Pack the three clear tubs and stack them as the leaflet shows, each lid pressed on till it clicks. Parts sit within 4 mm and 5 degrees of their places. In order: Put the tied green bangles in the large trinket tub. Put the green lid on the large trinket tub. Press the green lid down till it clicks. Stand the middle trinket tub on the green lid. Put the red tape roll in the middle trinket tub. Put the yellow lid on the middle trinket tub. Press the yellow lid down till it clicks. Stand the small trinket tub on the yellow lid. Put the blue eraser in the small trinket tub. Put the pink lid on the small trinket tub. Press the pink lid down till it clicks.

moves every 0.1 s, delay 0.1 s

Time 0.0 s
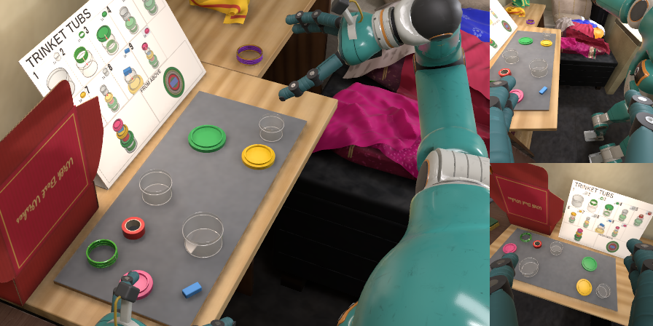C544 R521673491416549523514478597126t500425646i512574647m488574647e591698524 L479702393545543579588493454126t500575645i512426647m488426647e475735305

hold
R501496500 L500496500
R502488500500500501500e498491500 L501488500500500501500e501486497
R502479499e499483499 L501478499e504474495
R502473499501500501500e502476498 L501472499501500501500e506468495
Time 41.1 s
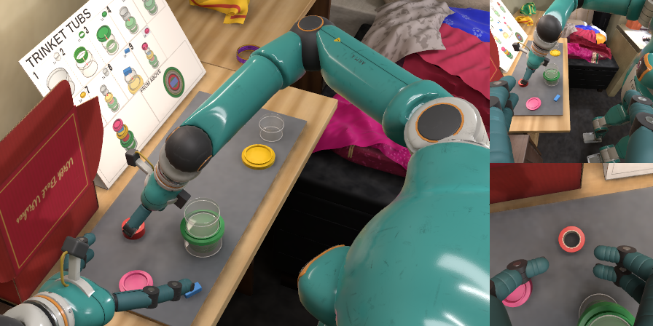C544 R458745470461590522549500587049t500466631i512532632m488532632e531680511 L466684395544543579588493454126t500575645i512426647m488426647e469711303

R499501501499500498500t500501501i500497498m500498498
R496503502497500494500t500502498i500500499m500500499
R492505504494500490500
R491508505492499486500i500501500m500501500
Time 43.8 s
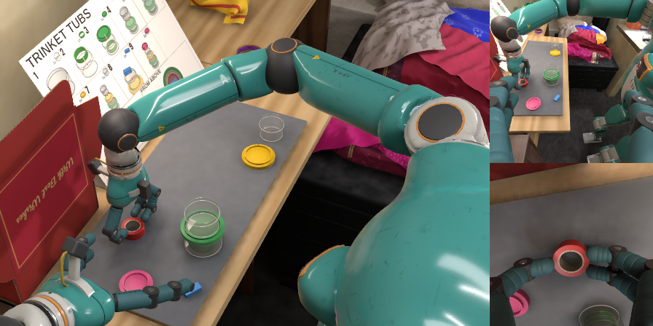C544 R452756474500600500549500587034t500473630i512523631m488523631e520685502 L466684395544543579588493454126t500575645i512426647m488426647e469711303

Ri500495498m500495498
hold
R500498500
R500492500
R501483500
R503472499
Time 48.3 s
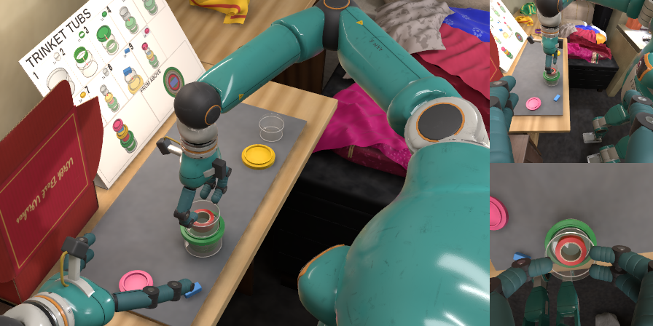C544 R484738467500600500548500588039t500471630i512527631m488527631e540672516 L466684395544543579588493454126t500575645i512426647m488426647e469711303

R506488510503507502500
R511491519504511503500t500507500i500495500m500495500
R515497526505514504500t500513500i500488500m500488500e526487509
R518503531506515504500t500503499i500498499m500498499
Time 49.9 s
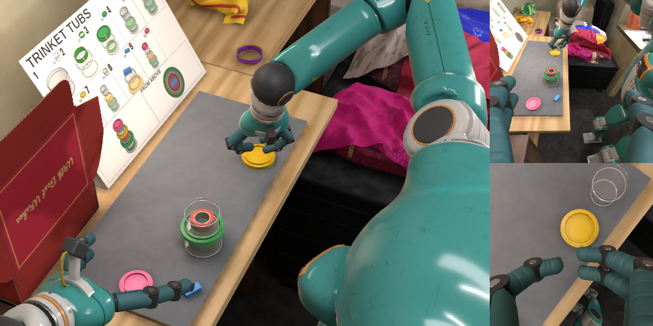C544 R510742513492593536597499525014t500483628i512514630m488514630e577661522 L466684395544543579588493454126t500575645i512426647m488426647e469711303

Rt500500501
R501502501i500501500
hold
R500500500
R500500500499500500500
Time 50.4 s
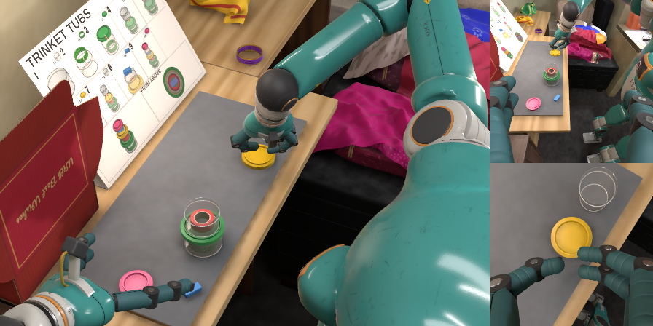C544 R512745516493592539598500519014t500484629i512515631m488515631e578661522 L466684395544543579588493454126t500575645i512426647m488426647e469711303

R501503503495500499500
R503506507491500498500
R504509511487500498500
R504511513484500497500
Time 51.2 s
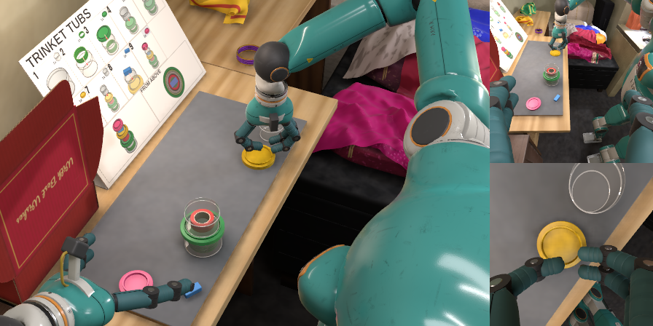C544 R514752522498600509598500519014t500484629i512515631m488515631e582659522 L466684395544543579588493454126t500575645i512426647m488426647e469711303

R501513504496500500500
R501511501
R501506499
R500502500500500500500
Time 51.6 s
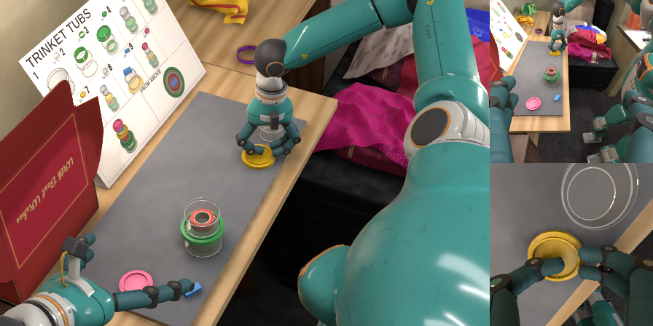C544 R515757524499600500598501519014t500484629i512515631m488515631e581662522 L466684395544543579588493454126t500575645i512426647m488426647e469711303

hold
R500500500t500504500i500496500m500496500
Rt500505500i500495500m500495500
Rt500505500i500495500m500495500
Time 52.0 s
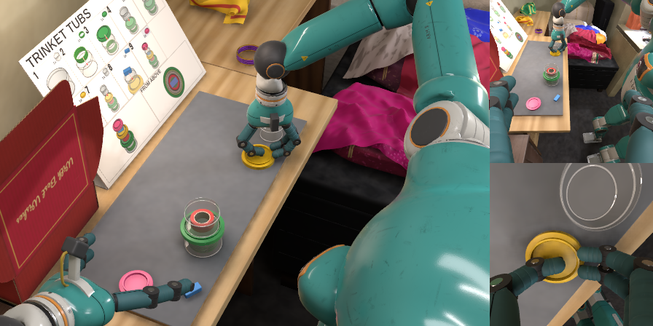C544 R515758524500600500598500519010t500486629i512513631m488513631e581662522 L466684395544543579588493454126t500575645i512426647m488426647e469711303

Rt500504500i500495500m500495500
Rt500503500i500495500m500495500
Rt500503500i500495500m500495500
Rt500504500i500496500
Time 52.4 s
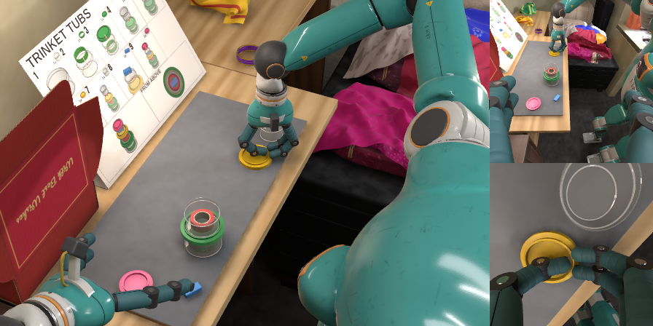C544 R515758524499600500598501519000t500491629i512507631m488507631e581662522 L466684395544543579588493454126t500575645i512426647m488426647e469711303

Rt500499500i500499500m500499500
Rt500501499i500498499m500498499
Rt500503497i500497497m500496497
Rt500505497i500495497m500495497
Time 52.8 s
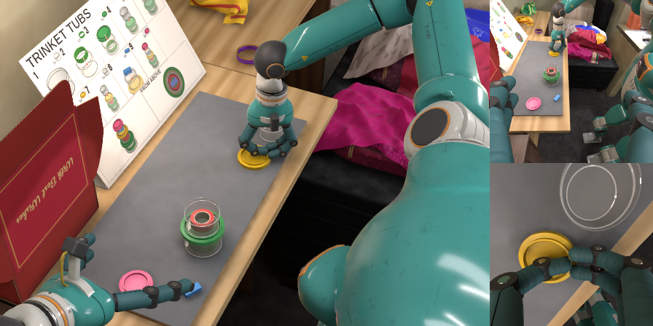C544 R515758524499600500598501519000t500491629i512505631m488505631e581662522 L466684395544543579588493454126t500575645i512426647m488426647e469711303

R500499500
R500493500
R499487497
R495481484500497500500
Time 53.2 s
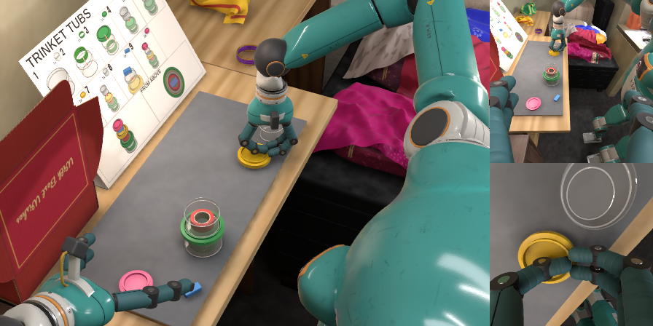C544 R515756524499600500598501519000t500492629i512505631m488505631e581661522 L466684395544543579588493454126t500575645i512426647m488426647e469711303

R490478470500494499500
R487475461500492499500
R485474456500491500500e487497501
R485474454500490500500e484498501
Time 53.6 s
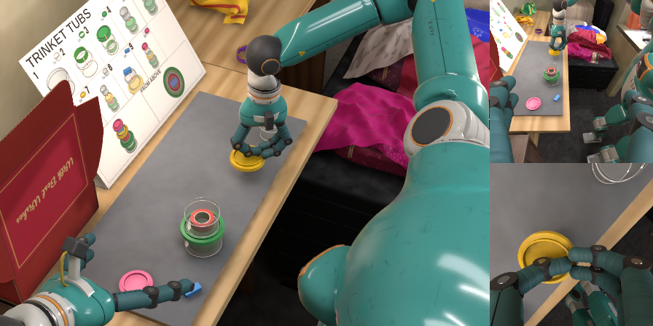C544 R510746510500600500596500528000t500492629i512505631m488505631e580660522 L466684395544543579588493454126t500575645i512426647m488426647e469711303

R485474454500491500500e480502501
R485476454499491499500e475504501
R485474455499491499500
R484477454500490500500
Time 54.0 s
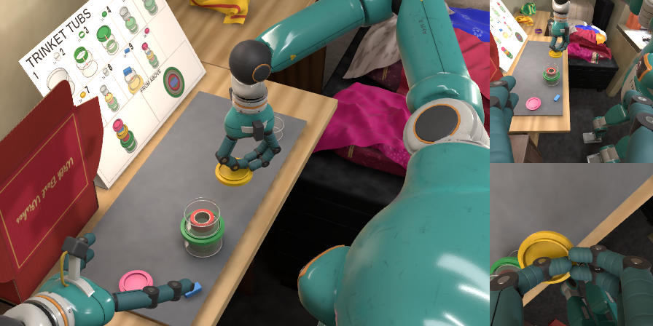C544 R503734490500600500591500541000t500492629i512505631m488505631e571660522 L466684395544543579588493454126t500575645i512426647m488426647e469711303

R484481453500490500500
R485493456500491500500
R486505461500492500500
R490510472499494500500
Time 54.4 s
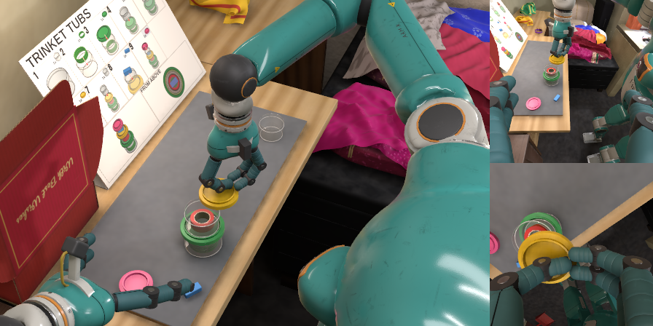C544 R496729471500600501584500554000t500492629i512505631m488505631e555663520 L466684395544543579588493454126t500575645i512426647m488426647e469711303

R494509484499497500500
R498506493
hold
hold
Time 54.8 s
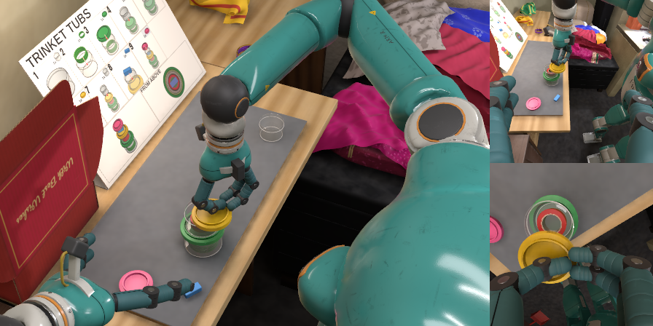C544 R494732464500600500582500557000t500492629i512505631m488505631e546667518 L466684395544543579588493454126t500575645i512426647m488426647e469711303

hold
R498501504
R495502508
R492503512
R491503514
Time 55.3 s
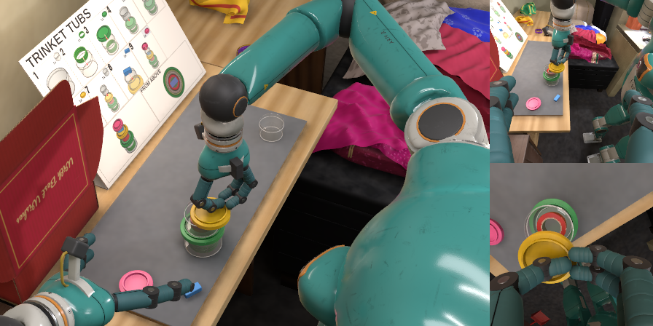C544 R493732466500600500582500557000t500492629i512505631m488505631e546668518 L466684395544543579588493454126t500575645i512426647m488426647e469711303

R492503513
R494502509
R497504504
R499506501e499499499
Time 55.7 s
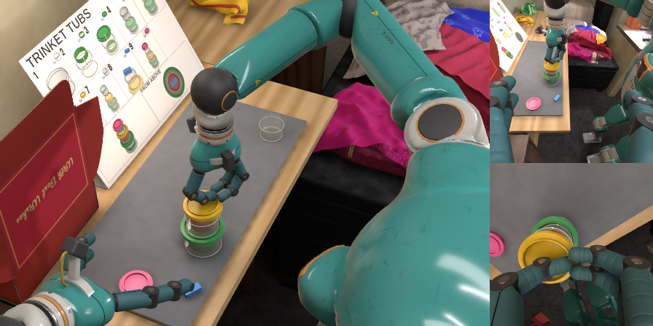C544 R490733471500600500582500557000t500492629i512505631m488505631e547668519 L466684395544543579588493454126t500575645i512426647m488426647e469711303

R500507500
R500506500t500504497i500497498m500497498
R500505500t500501499i500499499m500499499
Rt500499500i500501500m500501500
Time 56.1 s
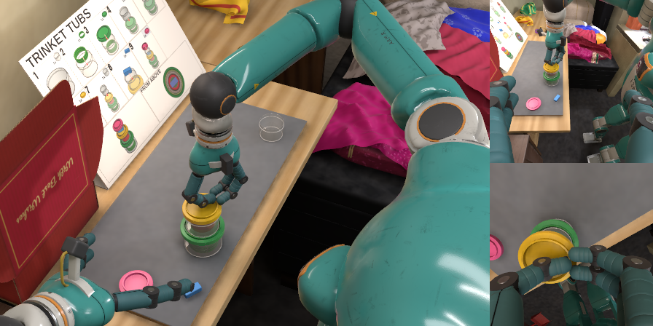C544 R490736471500600500582500557000t500492629i512505631m488505631e547668519 L466684395544543579588493454126t500575645i512426647m488426647e469711303

Rt500498500i500502500m500502500
Rt500496500i500504500m500504500
Rt500496500i500506500m500506500
hold
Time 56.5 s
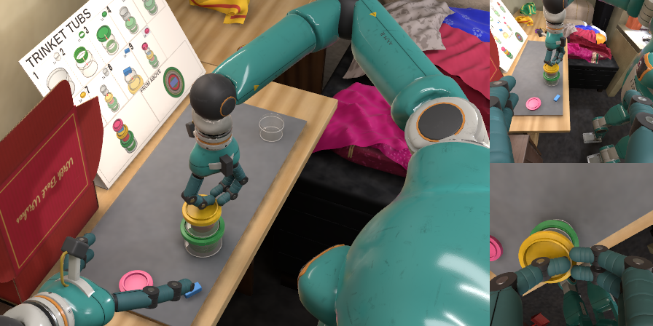C544 R490737471500600500582500557000t500490629i512507631m488507631e547669519 L466684395544543579588493454126t500575645i512426647m488426647e469711303

hold
hold
hold
R500495500
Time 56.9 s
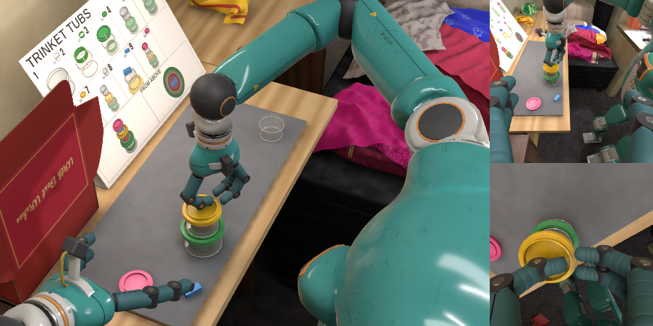C544 R490737471500600500582500557008t500487629i512512631m488512631e547669519 L466684395544543579588493454126t500575645i512426647m488426647e469711303

R498491498t500505500i500496500m500496500
R492493494i500495500m500495500
R487498490t500505500i500495500m500495500
R487502490500499499500t500504500i500495500m500495500
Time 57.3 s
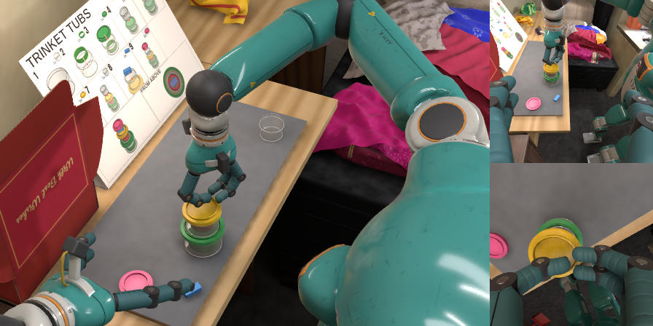C544 R487734470500600500582500557000t500491629i512508631m488508631e546668518 L466684395544543579588493454126t500575645i512426647m488426647e469711303

R490505492t500499500i500499500m500499500
R495507496t500501499i500498499m500498499
R499508499t500504498i500496498m500496498
R500508500t500505497
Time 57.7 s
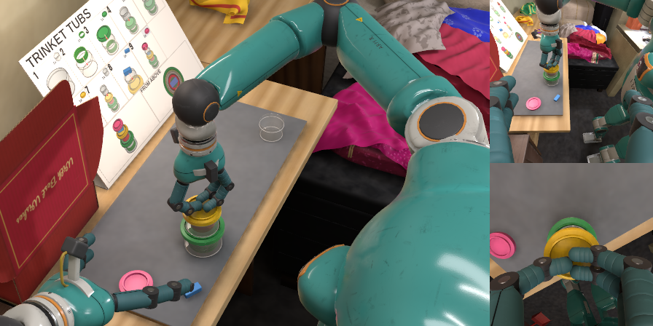C544 R484736467501600500582500558000t500493629i512505630m488505630e540670516 L466684395544543579588493454126t500575645i512426647m488426647e469711303

R500507500t500504498i500497498m500497498
R500508500i500497498m500497498
R500510500i500497499
hold
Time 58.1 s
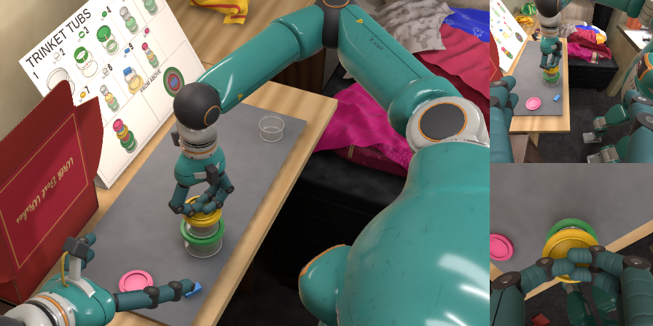C544 R484738467500600500582500558000t500495628i512504629m488504629e540671516 L466684395544543579588493454126t500575645i512426647m488426647e469711303

hold
hold
hold
R500503500
R501495501500500501500
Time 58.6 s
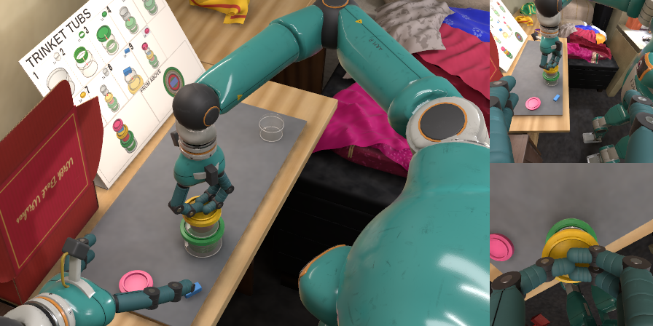C544 R484738467501600501582499558000t500495628i512504629m488504629e539671516 L466684395544543579588493454126t500575645i512426647m488426647e469711303

R505487509502500502500
R511481519504501504500
R518490533505501504500t500499500i500501500m500501500
R523503544506501504500t500497501i500504500m500503501
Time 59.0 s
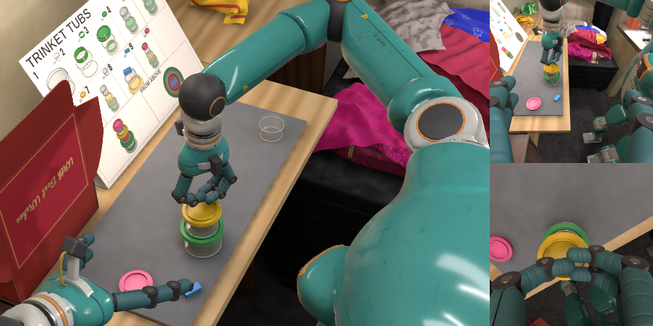C544 R486733471498600504582500557000t500495628i512503630m488503629e544668517 L466684395544543579588493454126t500575645i512426647m488426647e469711303

R524509548507501505500t500487502i500514501m500514501
R524510548507501505500t500495501i500506501m500506501
R524510548508501505500t500490501i500511501m500511501
R524510549508501505500t500497500i500503500m500503500
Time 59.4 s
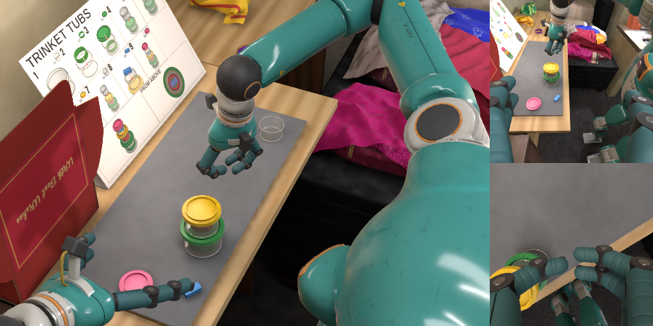C544 R496735491491599513583500556008t500487630i512512630m488512630e564663522 L466684395544543579588493454126t500575645i512426647m488426647e469711303

R525510549507501505500t500489500i500511500m500511500
R525510549507501504500t500498500i500502500m500502500
R524509548507500505500t500491500i500509500m500509500
R523509548508501505500t500498500i500502500m500502500
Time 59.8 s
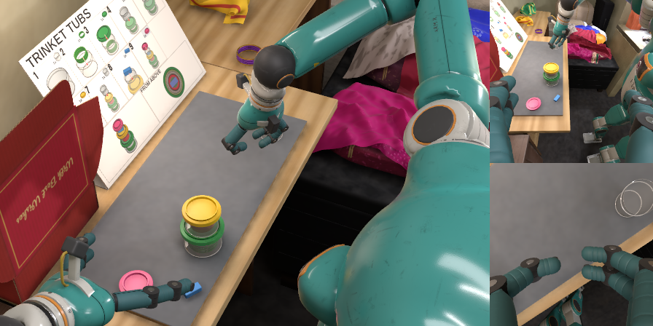C544 R507739513484596524583500555024t500479630i512520631m488520631e582656521 L466684395544543579588493454126t500575645i512426647m488426647e469711303

R523509545507501504500t500490500i500510500m500510500
R520508540506501504500t500487506i500516509m500516509
R514506529505501503500t500485511i500514510m500514510
R509503518503500502500t500489510m500509508
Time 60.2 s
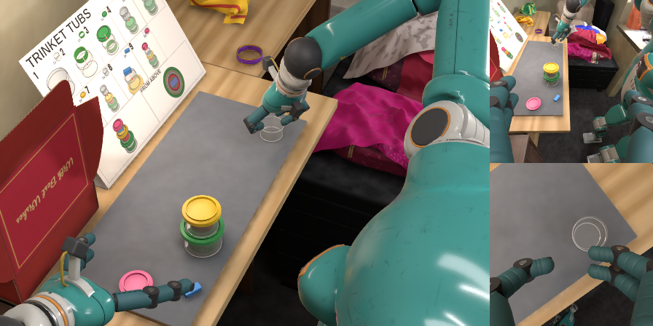C544 R517743533478592534584500555042t500470631i512529633m488529633e593650517 L466684395544543579588493454126t500575645i512426647m488426647e469711303

R504502508501500501500t500494506i500506505m500506505
hold
hold
R500500500
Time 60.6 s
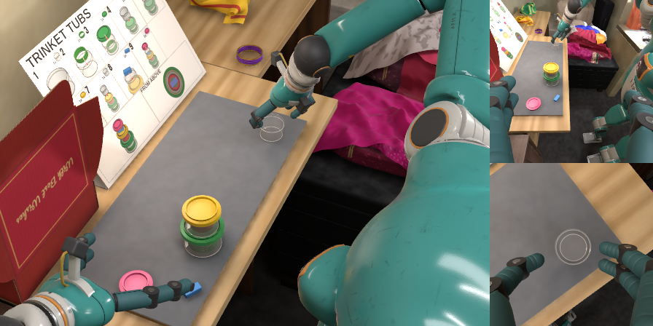C544 R519744538477590536584500554065t500459642i512541643m488541642e595648516 L466684395544543579588493454126t500575645i512426647m488426647e469711303

R500500501
R498503505t500499500
R496508509
R495515510
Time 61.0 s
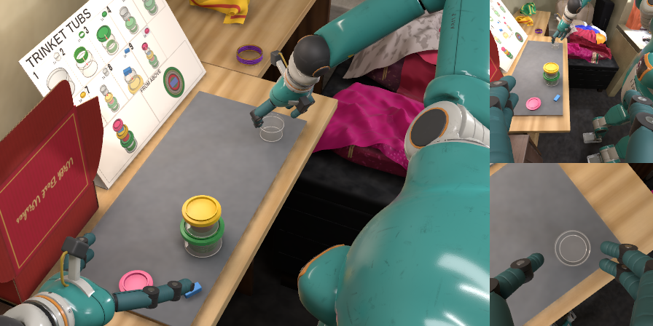C544 R519744539477590536584500554066t500458642i512542643m488541643e594649517 L466684395544543579588493454126t500575645i512426647m488426647e469711303

R496520509
R498520505
R499516502t500502497i500496494m500496494
R500510500t500505493i500495493m500495493
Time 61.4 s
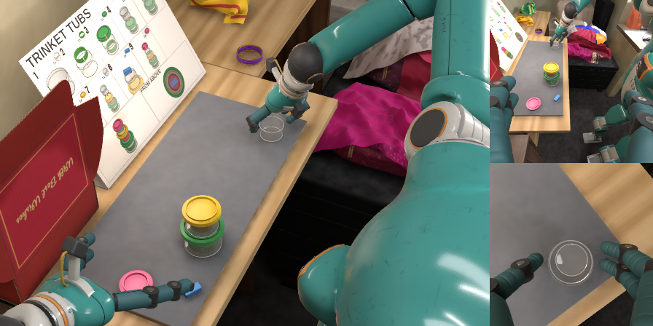C544 R517752542477590536584500554067t500458642i512542643m488541643e591654519 L466684395544543579588493454126t500575645i512426647m488426647e469711303

R500505500i500495493m500495493
R499503500t500503495i500495493m500496493
R500503500t500502497i500495494m500495494
R500503500i500495496m500495496
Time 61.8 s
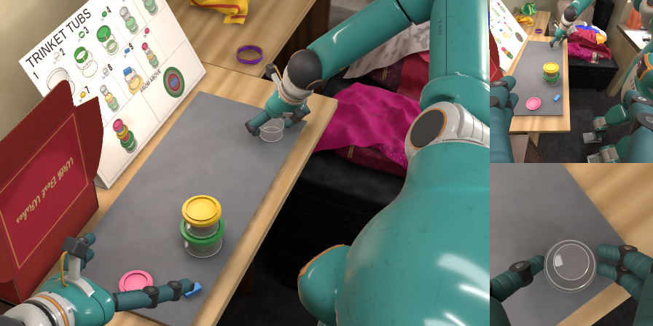C544 R517755542477590536584500554055t500463635i512535635m488535635e589655520 L466684395544543579588493454126t500575645i512426647m488426647e469711303

R500503500t500502498i500496498m500495498
Rt500502497i500496500
Rt500503497i500495500m500495500
Rt500501500i500495500m500495500
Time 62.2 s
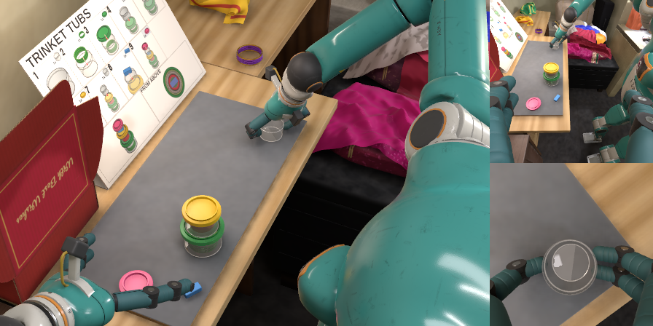C544 R517756542477590536584500554047t500465632i512529631m488529630e589656520 L466684395544543579588493454126t500575645i512426647m488426647e469711303

Ri500499499m500499500
Rt500504500i500499499m500499499
Rt500507499i500498499m500498499
R500499500i500497499
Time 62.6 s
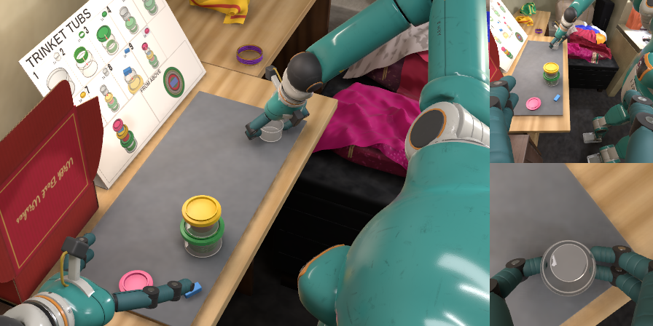C544 R517756542477590536584500554045t500465632i512527631m488527631e589656520 L466684395544543579588493454126t500575645i512426647m488426647e469711303

R500494500t500506498i500495499m500496499
R499488497t500506497
R495484485
R490483471
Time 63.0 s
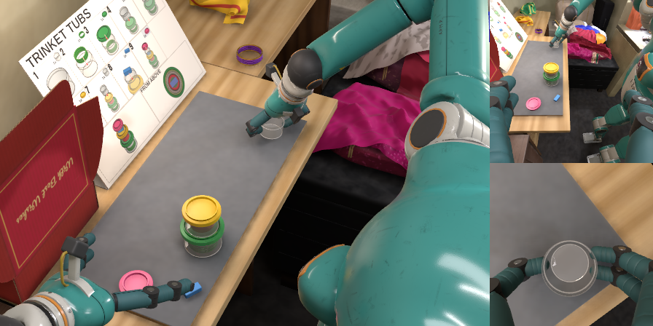C544 R517754542477590536584500554043t500467631i512527631m488528631e590655519 L466684395544543579588493454126t500575645i512426647m488426647e469711303

R486483461500499500500
R484483456
R484483455
R483483454500499499500e479507505
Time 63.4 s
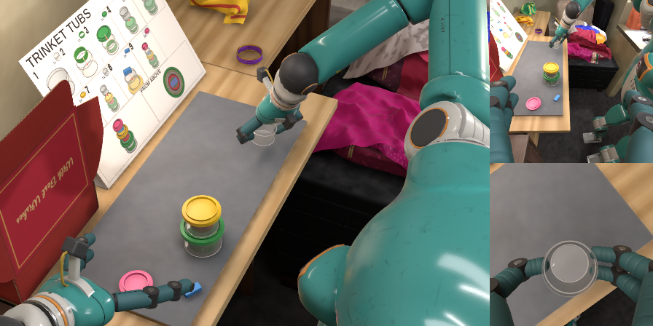C544 R511746526476590536584500555043t500467630i512527631m488528631e588655520 L466684395544543579588493454126t500575645i512426647m488426647e469711303

R483483454
R483482454
R485484454
R484483454500499500500
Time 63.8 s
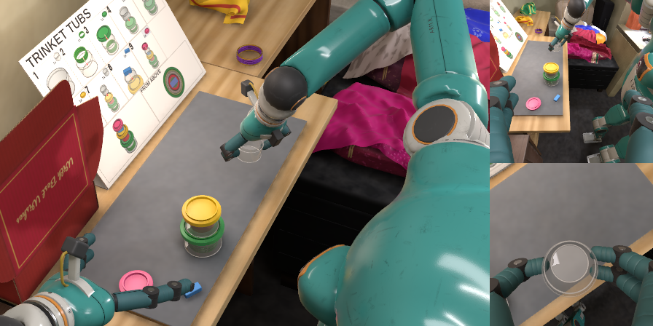C544 R505739509476590536583500556043t500467630i512527631m488528631e577659522 L466684395544543579588493454126t500575645i512426647m488426647e469711303

R483483454
R483483454500499500500
R483486453e446510490
R483490453499499499500
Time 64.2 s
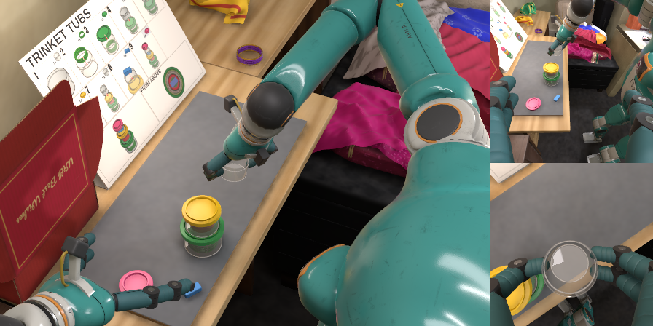C544 R496730486475590536582500557043t500467630i512527631m488528631e558665521 L466684395544543579588493454126t500575645i512426647m488426647e469711303

R484497457
R486503462500499500500
R490505472
R494504483
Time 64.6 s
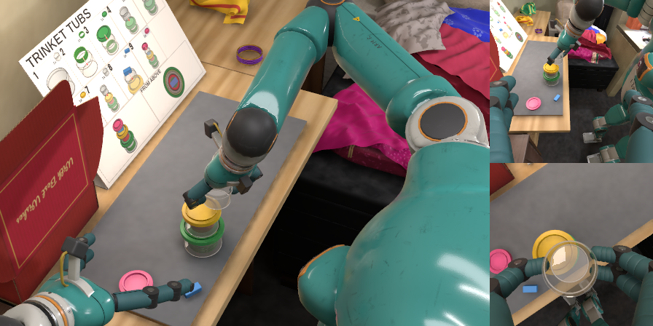C544 R489729467475590535582500558043t500467630i512527631m488528631e536670514 L466684395544543579588493454126t500575645i512426647m488426647e469711303

R497503493
R499501498
Rt500505499m500495498
hold
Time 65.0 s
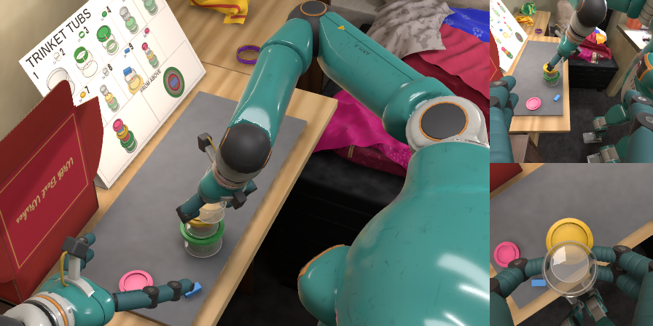C544 R488730462475590536582500558043t500467630i512527631m488528631e530672511 L466684395544543579588493454126t500575645i512426647m488426647e469711303

R500500501
R498501503
R496501506500500499500
R493502510501500498500
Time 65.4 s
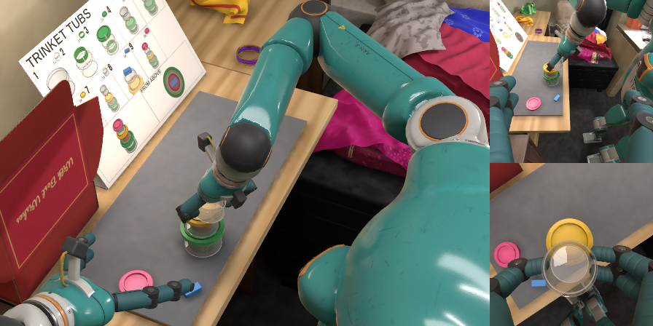C544 R487730463475590535581500558043t500467631i512527631m488527630e531672511 L466684395544543579588493454126t500575645i512426647m488426647e469711303

R490502512501500498500
R492502511501500498500
R495502507
R497504503
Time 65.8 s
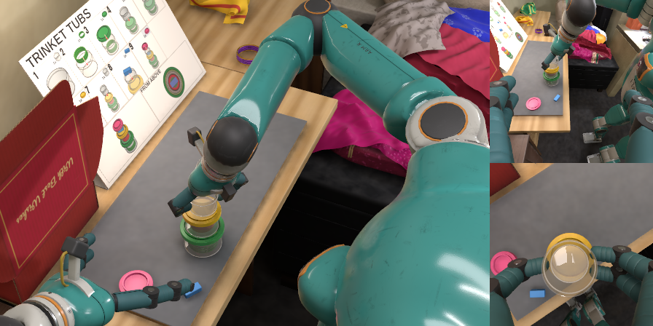C544 R484731467478590537582497558043t500467631i512527631m488527630e532672512 L466684395544543579588493454126t500575645i512426647m488426647e469711303

R499506501
R500507500
R500506500t500504499i500497499m500497499
Rt500501500i500499500m500499500
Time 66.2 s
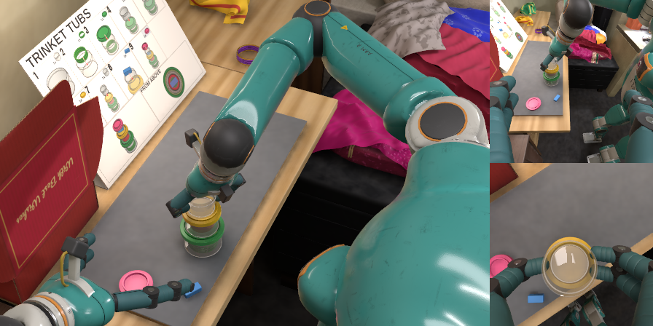C544 R483733468478590537581496558043t500467631i512527631m488527630e532673512 L466684395544543579588493454126t500575645i512426647m488426647e469711303

R500500499t500499501i500501500m500501500
R501498499t500498503i500502500m500502500
R501497499t500497505i500503500m500503500
Rt500497506i500504501m500504502
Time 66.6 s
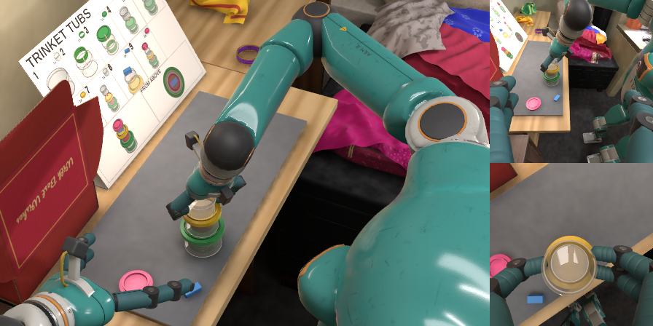C544 R483733468478590537581496558047t500465632i512528631m488529630e532673512 L466684395544543579588493454126t500575645i512426647m488426647e469711303

R500498499t500490511i500510513m500510513
Rt500493509m500508513
Rt500496505
Rt500498501i500505504m500505504
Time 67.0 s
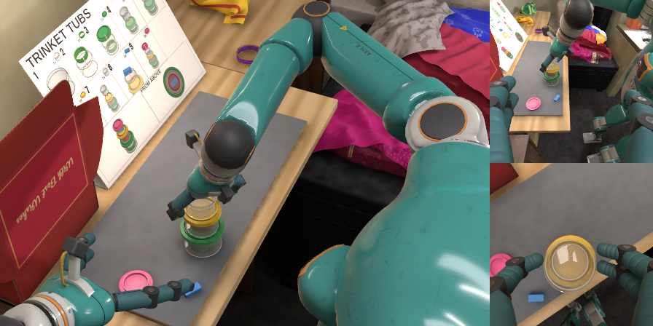C544 R484733468478590537581496558065t500456643i512538641m488538641e532673512 L466684395544543579588493454126t500575645i512426647m488426647e469711303

Rt500499500
Rt500501499
Rt500501500m500501501
R500498500t500501500
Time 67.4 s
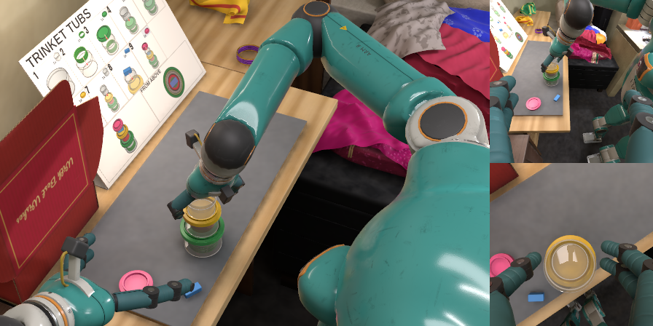C544 R484733468478590537581496558071t500455645i512543645m488543645e532673512 L466684395544543579588493454126t500575645i512426647m488426647e469711303

R500493500
R501485500
R501478499
R501478497500497500500
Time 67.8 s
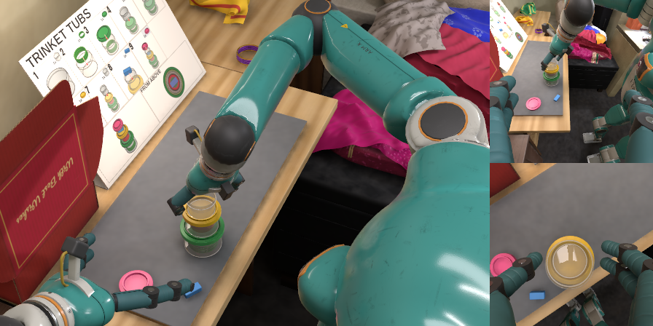C544 R484729468478590537581496558070t500456645i512543645m488543646e532671512 L466684395544543579588493454126t500575645i512426647m488426647e469711303

R501485495500491499500e502488501
R501493492500486499500t500504494i500493491m500493491e504491502
R501497490500483499500t500509489i500488485m500488485
R501497490500482500500t500511486i500489487m500489487
